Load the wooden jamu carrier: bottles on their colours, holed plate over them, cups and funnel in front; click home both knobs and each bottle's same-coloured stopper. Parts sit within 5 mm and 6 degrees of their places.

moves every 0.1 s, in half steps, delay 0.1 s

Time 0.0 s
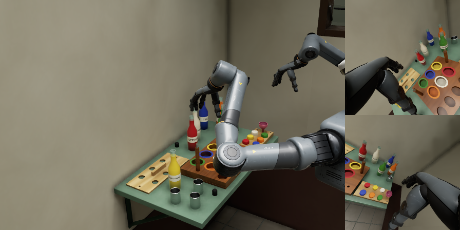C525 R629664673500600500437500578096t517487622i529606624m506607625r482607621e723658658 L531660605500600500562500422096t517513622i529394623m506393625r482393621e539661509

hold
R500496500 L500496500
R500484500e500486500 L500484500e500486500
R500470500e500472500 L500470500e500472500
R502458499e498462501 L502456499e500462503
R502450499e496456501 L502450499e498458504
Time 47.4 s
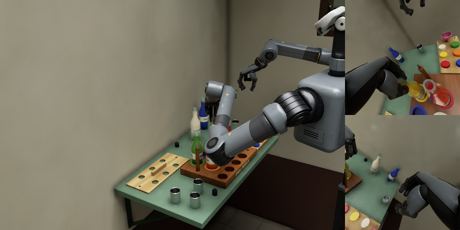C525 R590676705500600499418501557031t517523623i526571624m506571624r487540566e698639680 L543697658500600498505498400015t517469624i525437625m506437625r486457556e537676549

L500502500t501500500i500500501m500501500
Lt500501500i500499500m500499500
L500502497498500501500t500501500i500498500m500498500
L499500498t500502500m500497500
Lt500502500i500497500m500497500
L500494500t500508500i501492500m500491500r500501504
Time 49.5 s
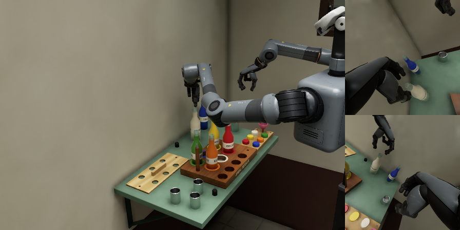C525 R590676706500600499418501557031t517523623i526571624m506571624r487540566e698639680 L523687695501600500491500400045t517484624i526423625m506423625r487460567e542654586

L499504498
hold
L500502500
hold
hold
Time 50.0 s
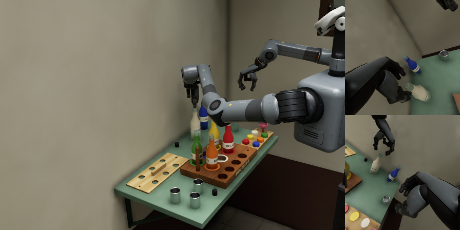C525 R590676705500600499418501557031t517523623i526571624m506571624r487540566e698639680 L523688696500600500491500400045t517484624i526423625m506423625r487460567e543655587

hold
L502512499t500497500i500503500m500503500
L502524499i500501500m500502500
L500540500t501488498i500505499m500506498r500500498
L500548500t500499500i500501500m500501500r500501500
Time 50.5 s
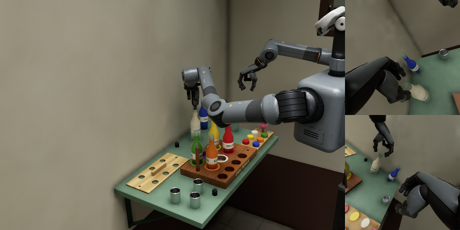C525 R590676705500600499418501557031t517523623i526571624m506571624r487540566e698639680 L523691696500600501491500400040t517482624i526424625m506425625r487460567e543656587

L500544500500502500500t501491498i500506499m500505499r500500499
L500528500t500503501i500501501m500500501r500500501
L502512499t500495500i500502500m500502500
Lt499504501i500499501m500499501
Lm500499500
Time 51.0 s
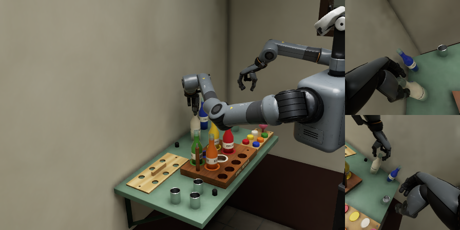C525 R590676705500600499418501557031t517523623i526571624m506571624r487540566e698639680 L523699696500600500490500400031t517475623i526428625m506429624r487460566e544659587

Lt500504500i500499500
Lt500497500i500504500m500503500
Lt500490500i499510500m500509500
Lt500497500i500502500m500501500
Lt501489497i500506498m500505498r500500499
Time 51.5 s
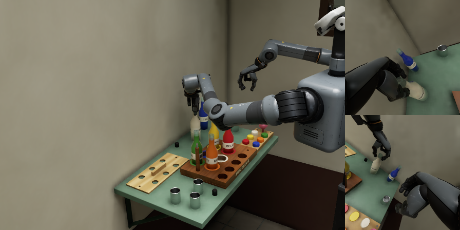C525 R590676705500600499418501557031t517523623i526571624m506571624r487540566e698639680 L523699696500600500490500400023t517473624i525433625m506433625r487460567e544659587

Lt500498500i500505500m500501500r500500501
Lt500498500i500505500m500499500r500500501
Li500500499m500501500r500500501
Lt501489497i500503498m500505498r500500497
L499498498t501488496m500506498
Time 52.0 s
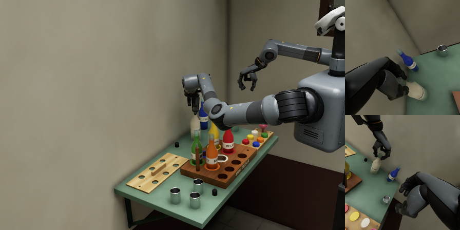C525 R590676705500600499418501557031t517523623i526571624m506571624r487540566e698639680 L523699696500600500490500400019t517470623i525436624m506433624r487460567e544659587

L500488500t501493498m500504499
L500476500t501492497i500505498m500505498r500500497
L500468500t501490497i499507498m500507498r500500497
L502470499t501487496i499507498m500508497
L502478499t501485495i499508498m500508497r500500497
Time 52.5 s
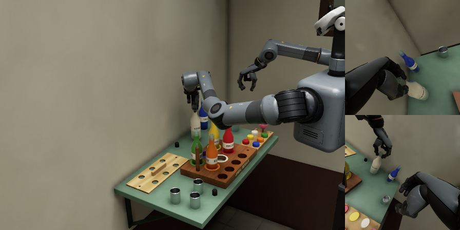C525 R590676706500600499418501557031t517523623i526571624m506571624r487540566e698639680 L523695696500600500490500400016t517468622i525437624m506434624r487460562e544658587

Lt502482493i499509497m500509496
Lt502481493m500510496r500500497
Lt502479493i499511497m500512496r500499498
Lr500499498
L501492489
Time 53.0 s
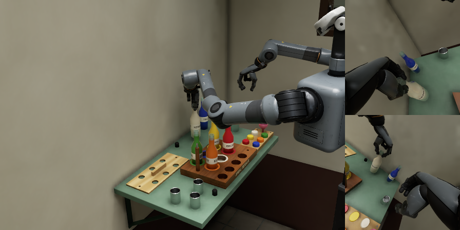C525 R590676706500600499418501557031t517523623i526571624m506571624r487540566e698639680 L523694696500600500490500400014t517467622i525438624m506435624r487459558e544657587

L500488474
L499480450500502500500t502479492m500512495r500499499
L500472429500504500500
L501466410500508500500
L503464398500510500500
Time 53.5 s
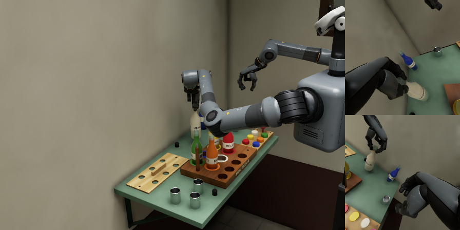C525 R590676706500600499418501557031t517523623i526571624m506571624r487540566e698639680 L523690684500600501488501401014t517467623i525438624m506435624r487458557e538661577

L510464393500512500500e467514404
L516468391500512500500
L523472393497514500500
L529476395497514500500
L539482401500514500500
